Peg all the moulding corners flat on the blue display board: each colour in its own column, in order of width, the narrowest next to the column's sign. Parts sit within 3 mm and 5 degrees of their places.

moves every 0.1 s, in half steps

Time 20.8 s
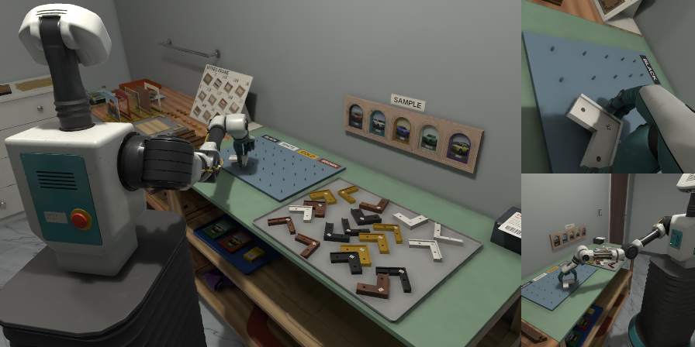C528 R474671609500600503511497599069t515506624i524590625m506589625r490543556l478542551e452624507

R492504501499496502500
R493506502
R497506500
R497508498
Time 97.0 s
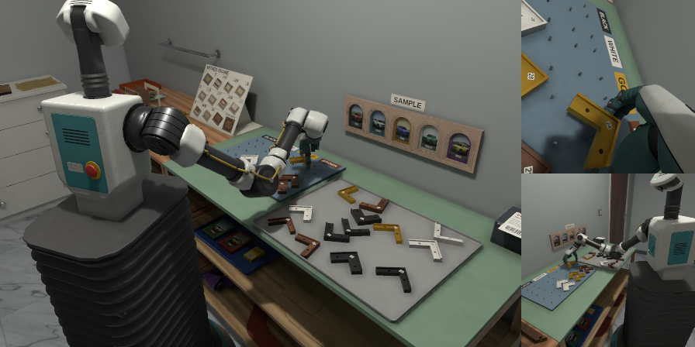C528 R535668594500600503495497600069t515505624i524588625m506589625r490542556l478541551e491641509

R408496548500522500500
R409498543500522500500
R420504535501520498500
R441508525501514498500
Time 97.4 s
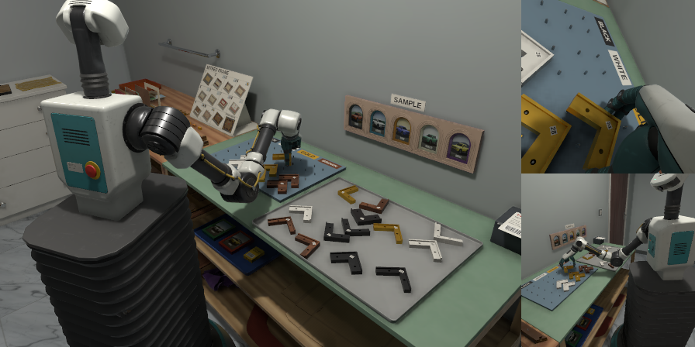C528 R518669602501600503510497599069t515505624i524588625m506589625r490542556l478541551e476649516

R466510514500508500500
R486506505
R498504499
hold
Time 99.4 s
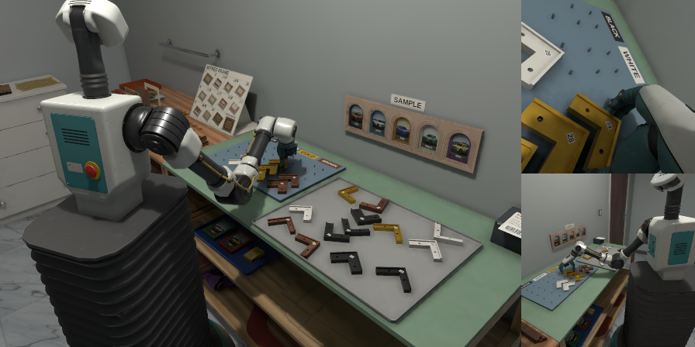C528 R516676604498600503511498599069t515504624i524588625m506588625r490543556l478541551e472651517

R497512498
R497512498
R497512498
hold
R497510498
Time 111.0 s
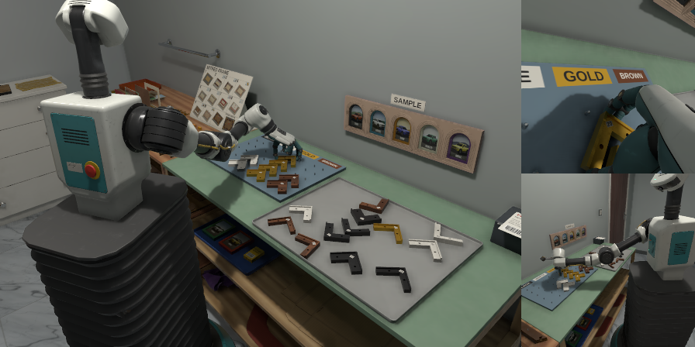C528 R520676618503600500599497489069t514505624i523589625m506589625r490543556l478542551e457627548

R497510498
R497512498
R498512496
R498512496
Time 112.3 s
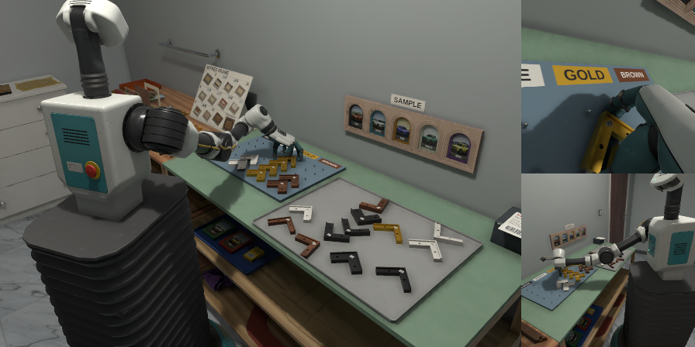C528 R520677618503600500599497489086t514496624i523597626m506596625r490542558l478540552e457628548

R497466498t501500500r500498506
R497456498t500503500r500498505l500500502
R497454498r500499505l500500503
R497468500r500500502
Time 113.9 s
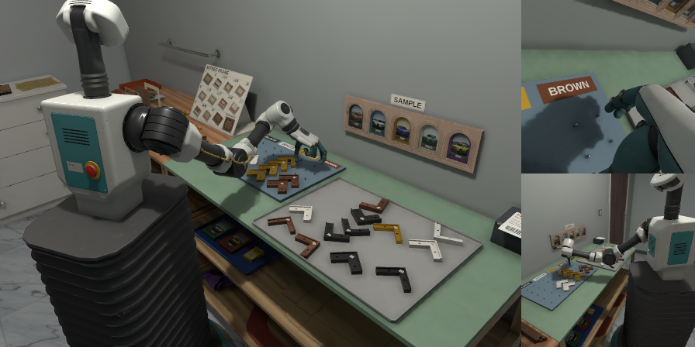C528 R542668593502600500596498474083t515498624i523595626m506596625r490540566l478539560e469637537

R563496412498514499500
R562496409500514500500
R561496408500514500500
R558496408498514499500
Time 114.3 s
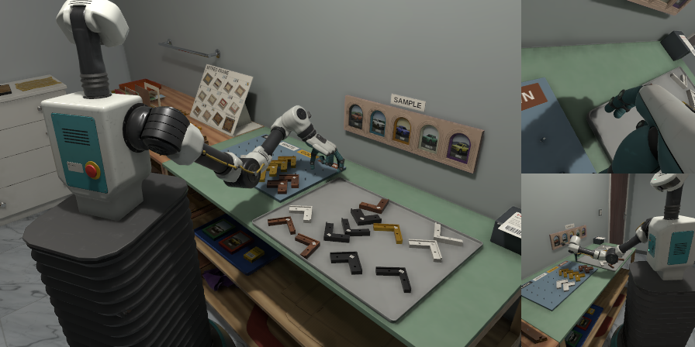C528 R555668574502600499593497464083t515498624i523595626m506596625r490540566l478539560e478641525

R557496410498514499500
R555496409500514500500
R555496406500512500500
R555494406500512500500
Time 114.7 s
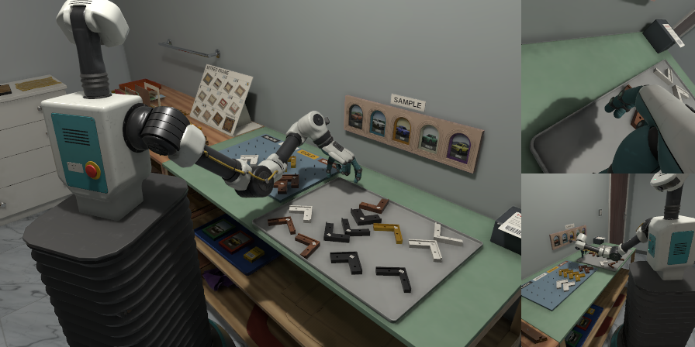C528 R567668555502600499590497456083t515498624i523595626m506596625r490540566l478539560e488643512

R552496406500512500500
R553496405500512500500
R550496405500512500500
R548496408498512499500
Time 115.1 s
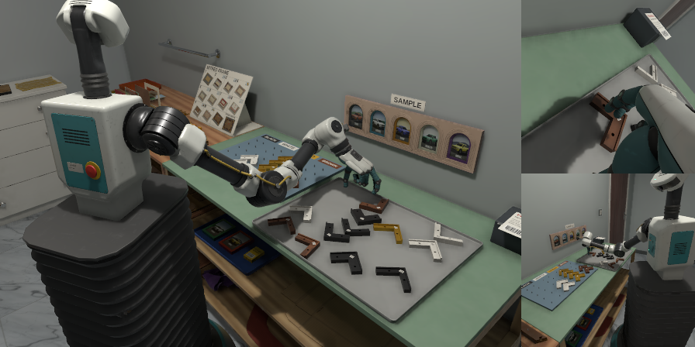C528 R578669536502600499586498449083t515498624i523595626m506596625r490540566l478539560e497641497

R540502422500510497500
R529508442501508498500
R514508468
R503506487
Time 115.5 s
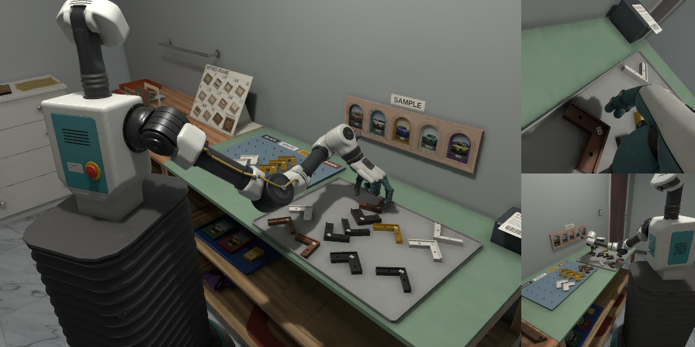C528 R583671526502600499583498445083t515498624i523595626m506596625r490540566l478539560e501638488

hold
R497498500
hold
hold
hold
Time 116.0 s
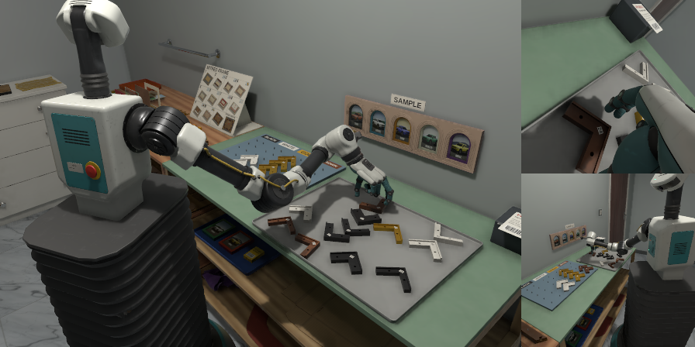C528 R583671526503600499583497445083t515498624i523595626m506596625r490540566l478539560e501638487

R498506496498502499500
R499516492
R498522493
R498520496
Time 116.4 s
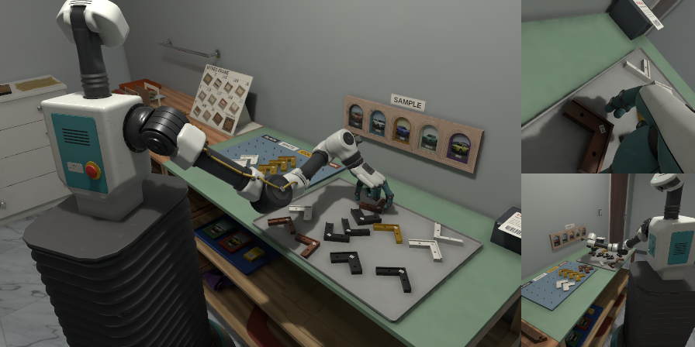C528 R584675525503600498583497444083t515498624i523595626m506596625r490540566l478539560e500639487

R497520498
R497516500t500506500i500496500m500495500
R497510500
R498502499t500506500i500497500m500495500
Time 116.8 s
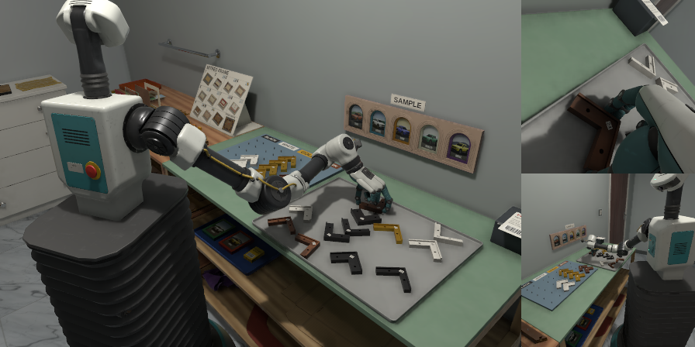C528 R584679525503600498583497444074t515503624i523592626m506592625r490540566l478539560e499640488

Rt500506500i500497500m500495500
Rt500501500i500496500m500499500
Rt500502500i500501500
Rt500515500i500496500m500493499r500500498l501500499
Rt501529498i500489501m500487499r500500497l501500497
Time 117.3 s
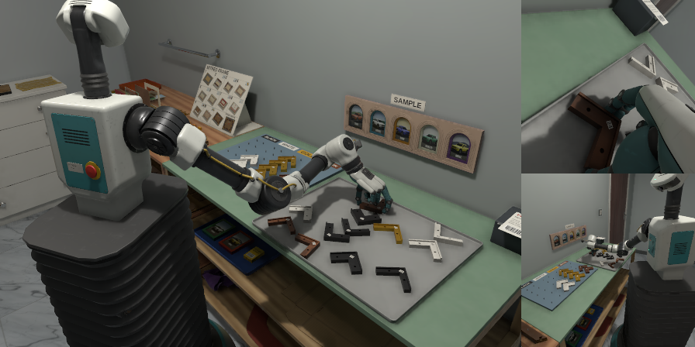C528 R584679525503600498583497444070t515505624i523591626m506591625r490540565l479539559e499640488

Rt502537495i499483500m500482498
Ri499483500m500481498r500500497l501500497
Rt502536494i499482499m499480497r500500497
Rr500500497l500500498
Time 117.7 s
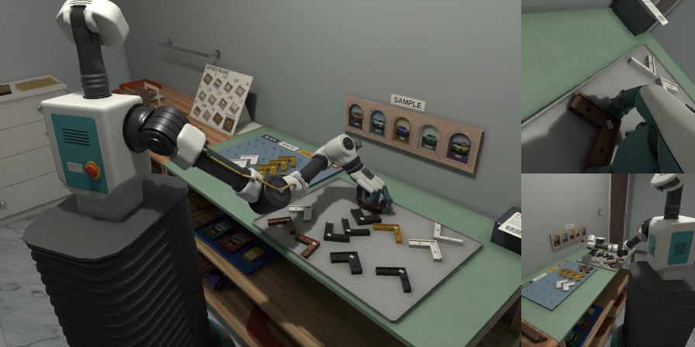C528 R584679525503600498583497444069t515506625i524590626m506590625r491540561l479539555e499640488

R497492500r500500497l500500498
R497484500
R497470500m500481497r500501497l500501498
R497458498
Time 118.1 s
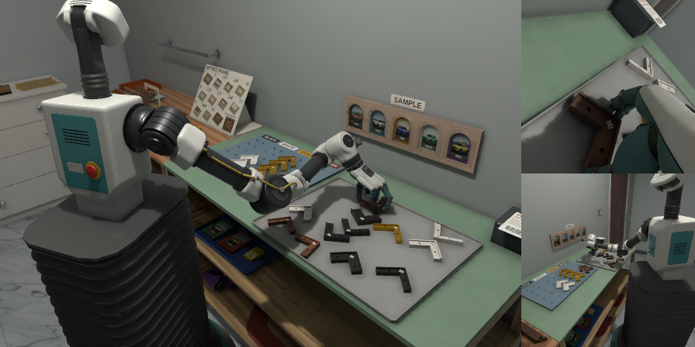C528 R584675525503600498583497444069t515506625i524590626m506590625r491540558l479540553e499640488

R495456504500496500500
R489464514499488502500r499501499l500501499
R481472528499476502500
R472480539500466500500
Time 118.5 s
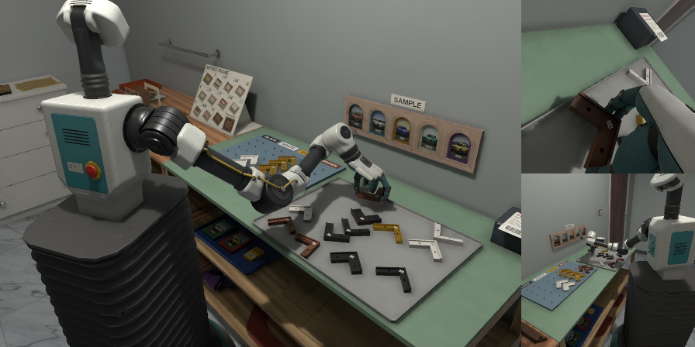C528 R581669529502600498589497454069t515506625i524590626m506590625r490541557l478541552e500639487

R469488544500460500500r500501499l500501499
R467492546500458500500
R469494544500458500500
R467496543502460501500
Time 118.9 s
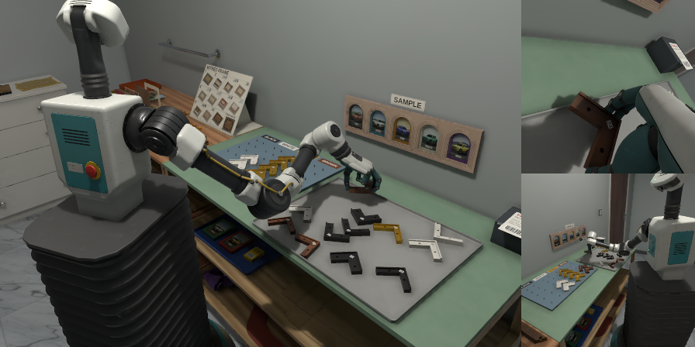C528 R575668538503600498598497481069t515506625i524590626m506590625r490542556l478542551e498641484

R466498542502460501500
R467496540502460501500
R467496540500458500500
R467496540501458498500
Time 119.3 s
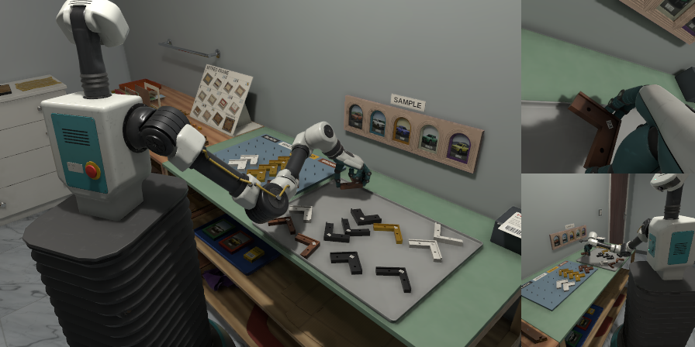C528 R569668547503600499599497510069t515506625i524590626m506590625r490542556l478542551e497643482

R465496539503460500500
R465496536502460501500
R465494536500460500500
R464496538500458500500
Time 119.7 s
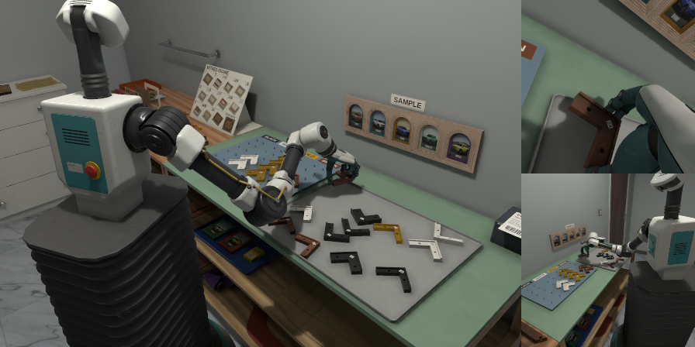C528 R562668555503600500592497538069t515506625i524590626m506590625r490542556l478542551e495644481

R462496536500458500500
R462496536502458501500
R462496536502460501500
R462496534502460501500
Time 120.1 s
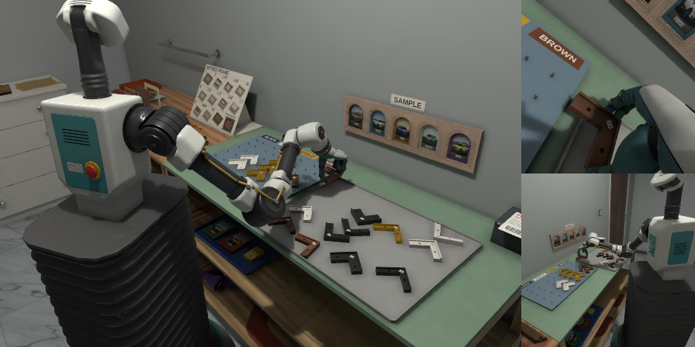C528 R555668563502600501578498563069t515506625i524590626m506590625r490542556l478542551e495645481

R462496534500460500500
R462496534500458500500
R462496534500458500500
R462494534502460501500
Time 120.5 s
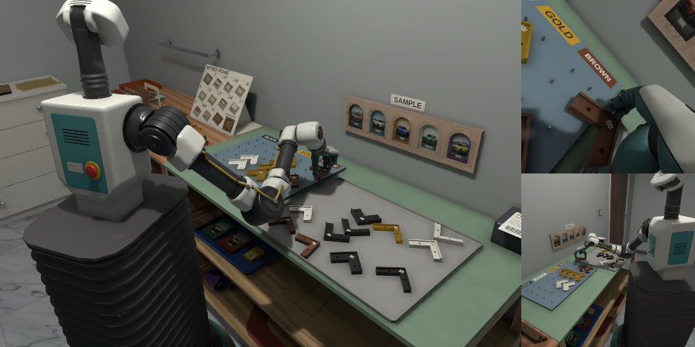C528 R548668569502600501556498583069t515506625i524590626m506590625r490542556l478542551e494646483

R460496532502460501500
R458496531502458501500
R460496530500458500500
R460496530500458500500
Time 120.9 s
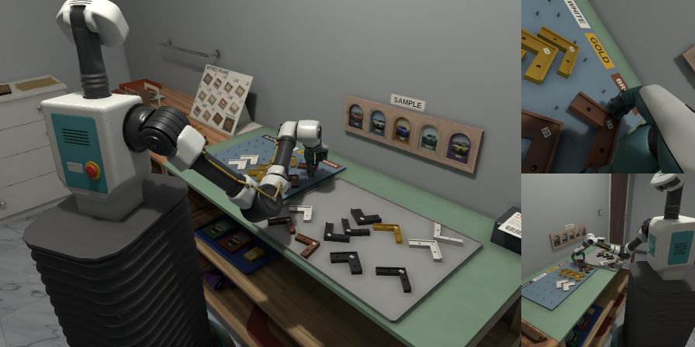C528 R540668576501600502529498596069t515506625i524590626m506590625r490542556l478542551e493646487

R462500526500464500500
R470506520502472501500
R480510513502480501500
R489508504
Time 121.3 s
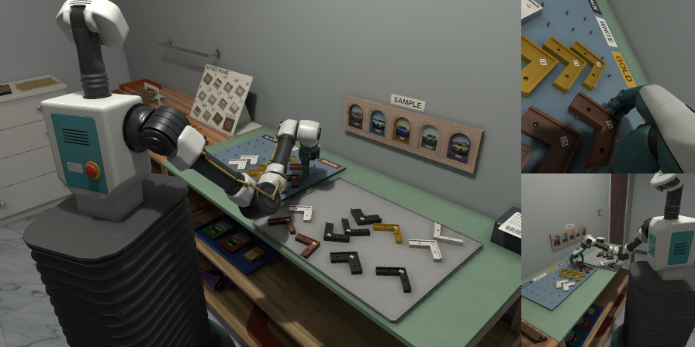C528 R535670580500600502511498599069t515506625i524590626m506590625r490542556l478542551e492647491

R496504499
R498500499t503536493r500501500
hold
hold
hold
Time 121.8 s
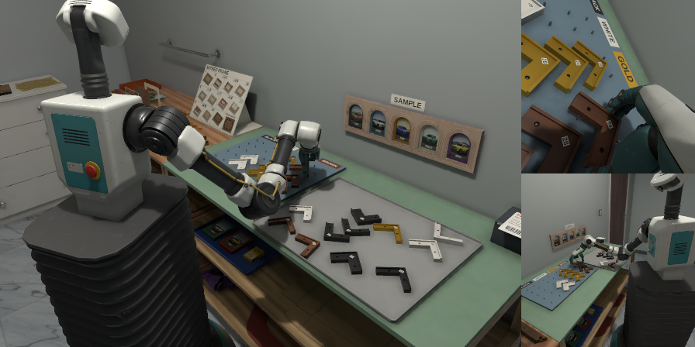C528 R535671580500600503511497599069t516506624i524590625m506590625r490543556l478542551e491647491

R497504498500500497500
R497512498
R497514498500498497500
R498512499
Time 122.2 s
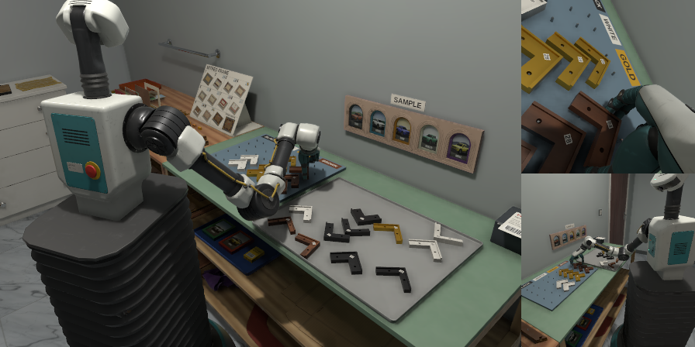C528 R535673580501600502511497599069t516506624i524590625m506590625r490543556l478542551e491648491

R497512498
R497514498
R497510498
hold
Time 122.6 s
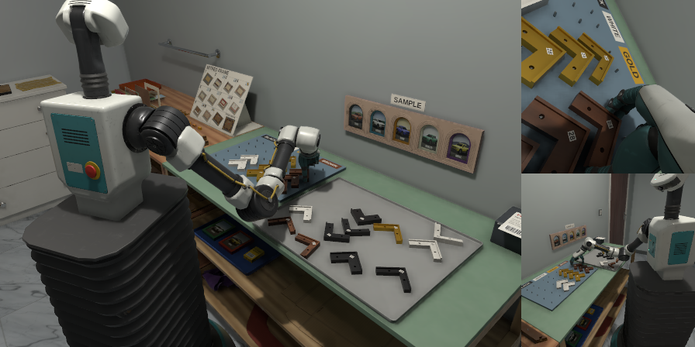C528 R535676580502600502510497599069t516506624i524590625m506590625r490543556l478542551e490648491

hold
R498506499
R498510499
R497512500
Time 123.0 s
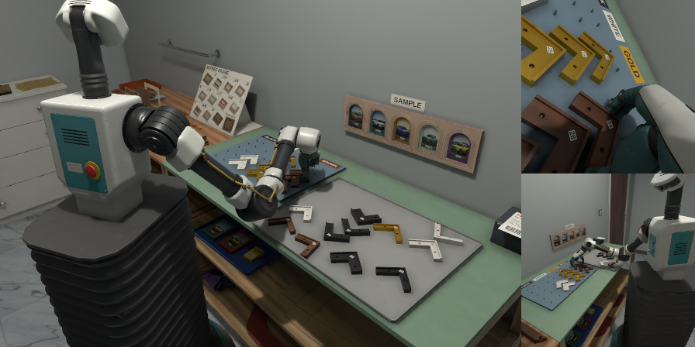C528 R535677580502600502510497599069t516506624i524590625m506590625r490543556l478542551e490649491

R496512499
R497512498
hold
hold
R497506498t501519499i499491500m500491499
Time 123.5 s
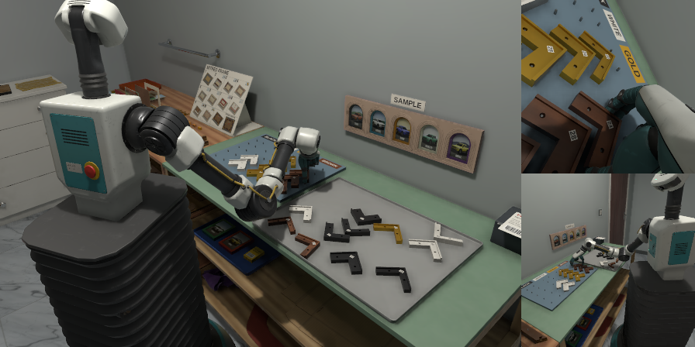C528 R535677580502600502510497599069t516506624i524590625m506590625r490543556l478542551e489649491

R497500498t499500500i500499500m500499500
Rt500498500i500502500m500502500
R497498498t500496500i500504500m500504500
Rt500489499i500507500m500509500r500499502l500499501
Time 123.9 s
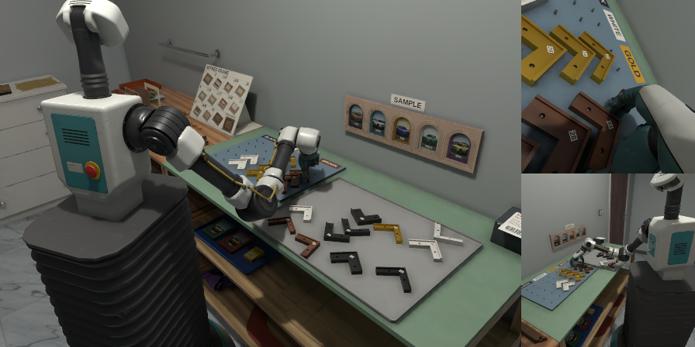C528 R535677580502600502510498599076t515502624i523594625m506594625r490543556l478542551e489649491

R497492498i500507500m500507500r500500504l501498505
R498480499t500492500i500501500m500501500r500499504l500499503
R498466499t500500501r500497504l501498503
R497456500t500504501r500498504l501498503
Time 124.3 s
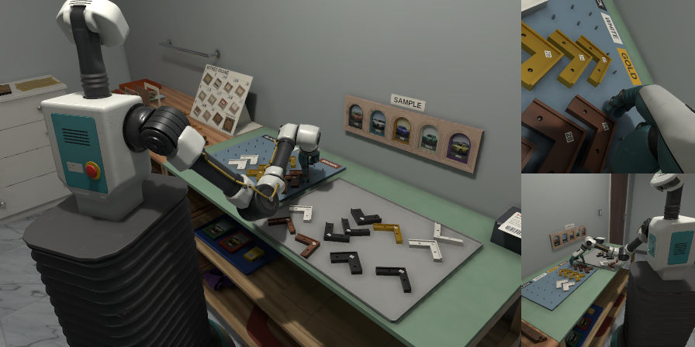C528 R535673580502600502510498599088t515494624i523596625m506597625r490540562l479539555e490648491

R497454500m500499500r500499505
R498466499t500503500l500500502
Rl500500502
hold
hold
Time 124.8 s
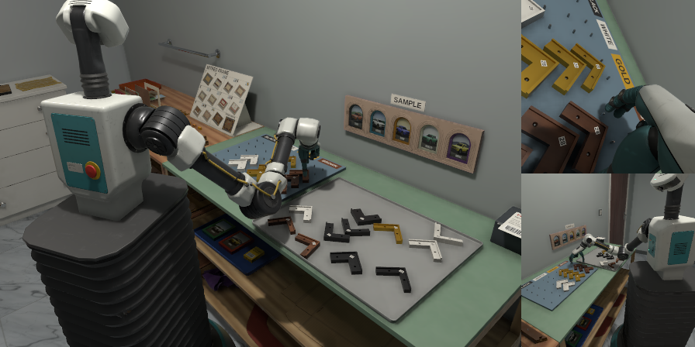C528 R535668580502600502510498599083t515498624i523596625m506596625r490540566l479538559e492646491

Rl500501501
hold
B499500499
B494498491
B484494475
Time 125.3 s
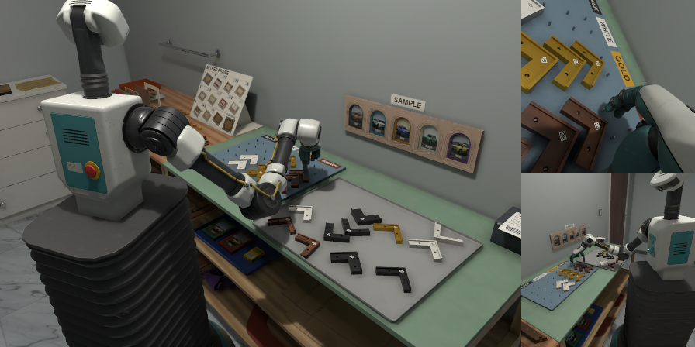C528 R536669577502600502512498599083t515498624i523596625m506596625r490540566l479539560e492646489

B472491457
B462488442
R496492492 B456487433
B455487431
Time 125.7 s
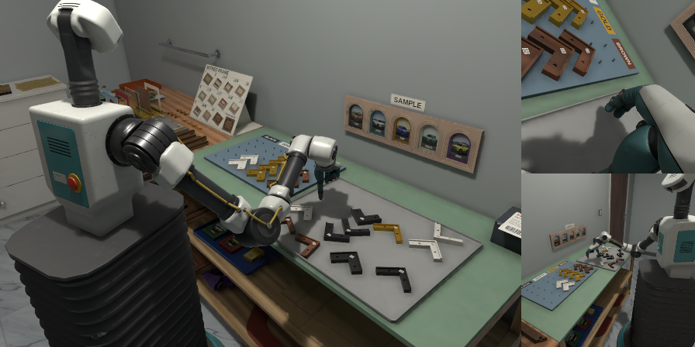C528 R546668534502600502528497596083t515498624i523596625m506596625r490540566l479539560e490646459

B458488435
B464489444
B474492459
B487496479
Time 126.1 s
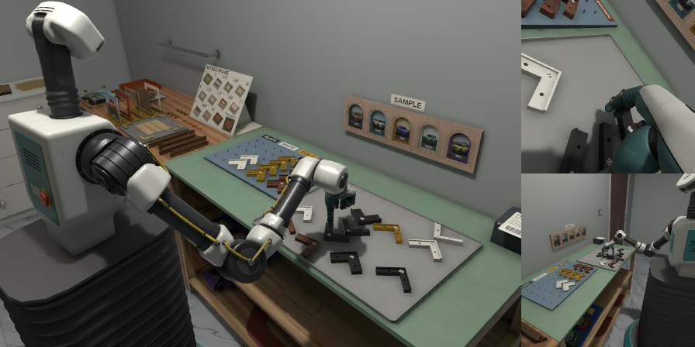C528 R549668497502600502542497591083t515498624i523596625m506596625r490540566l479539560e481646429

hold
hold
hold
hold
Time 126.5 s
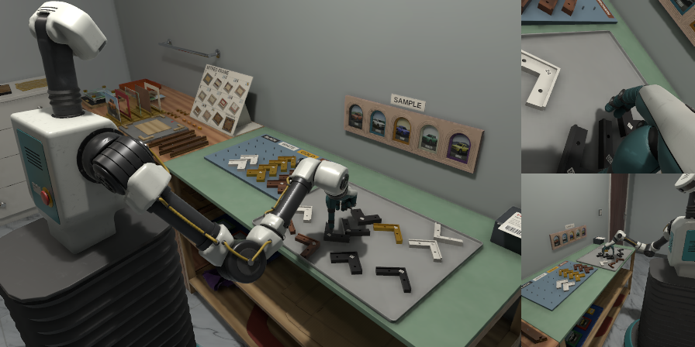C528 R549669498502600502542498591083t515498624i523596625m506596625r490540566l479539560e480646428

hold
hold
hold
hold
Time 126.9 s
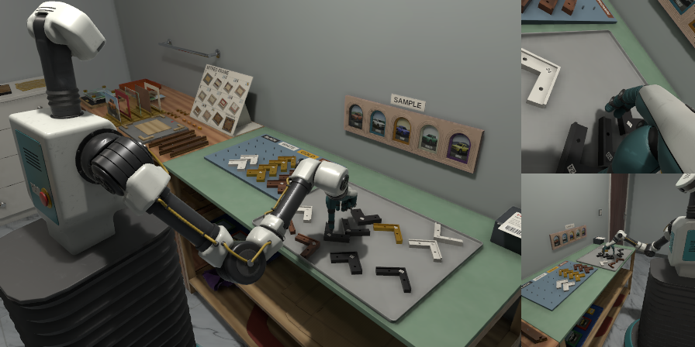C528 R549668497502600502542497591083t515498624i523596625m506596625r490540566l479539560e480646427

R505496476500492500500
R511496446500480500500
R519496409500470500500
R520496392502464501500
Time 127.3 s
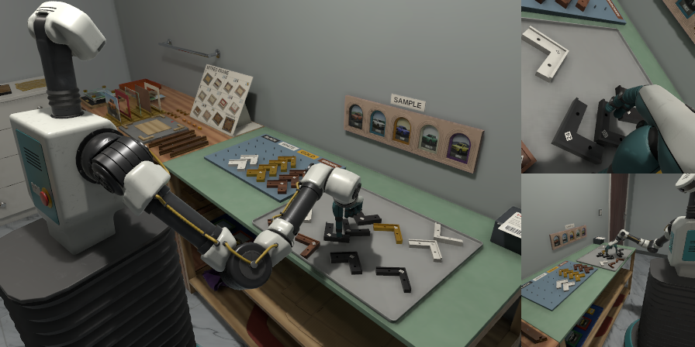C528 R552669485502600502528498596083t515498624i523596625m506596625r490540566l479539560e484640416

R516496381502464501500
R509496383502466501500
R503500401502472501500
R499506429500480503500
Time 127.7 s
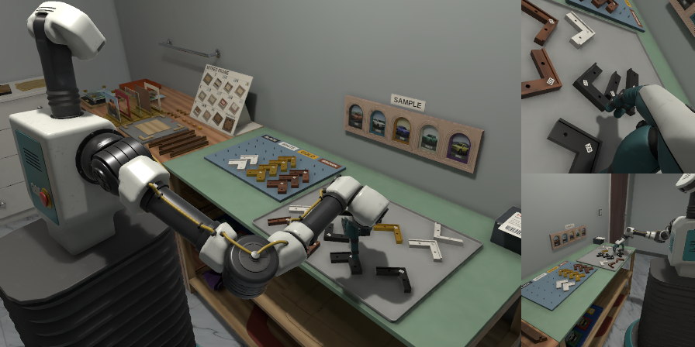C528 R554669463501600503506497600083t515498624i523596625m506596625r490540566l479539560e488622395

R496510462499488502500
R497508485
hold
hold
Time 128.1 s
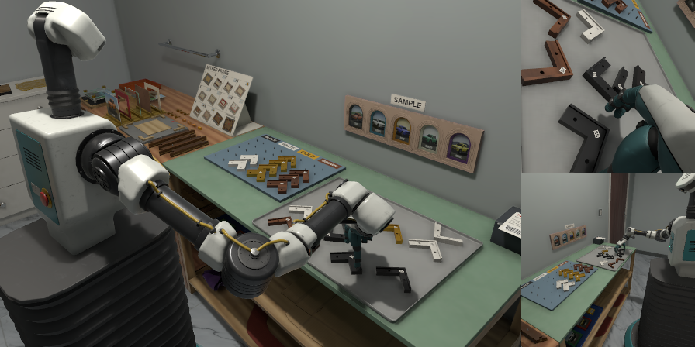C528 R554671460500600502503498600083t515498624i523596625m506596625r490540566l479539560e488619393

hold
R497508498502502501500
R496518495
R495524496
R496520499
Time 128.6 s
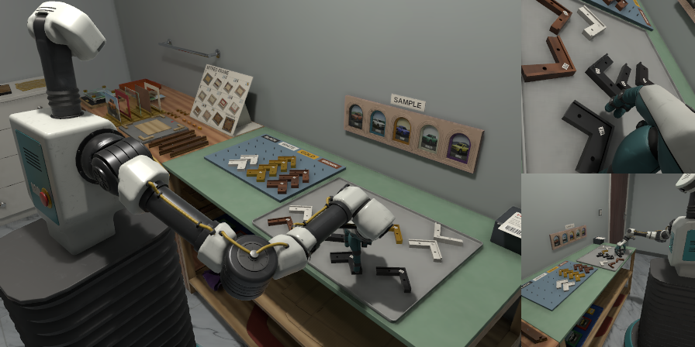C528 R554675459499600503503497600083t515498624i523596625m506596625r490540566l479539560e487621393

R497518500
R498514499t500506500i500495500m500495500
R497508500
R497504500t500505500i500495500m500495500
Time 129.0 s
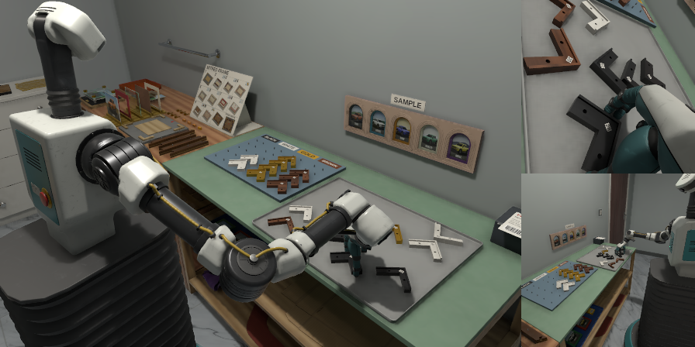C528 R554678459500600503503497600075t516502624i523592625m506592625r490540566l479539560e487623395

Rt499505500i500495500m500495500
Rt499500500i500499500m500499500
Rt500513500i500495500m500495500r500500499l500500499
Rt502528498i499488500m500488499r500500497l500500497
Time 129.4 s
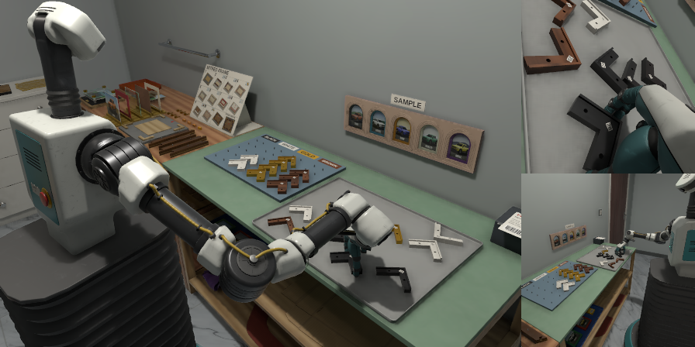C528 R554679459500600503503497600072t515503624i523590625m506590625r490540566l479539559e487624395

Rt503538495i499482500m500483498l501500497
Rr500500497
Rt503537494i499481499m499481497r500500497l501501498
Rr500500497l500500498
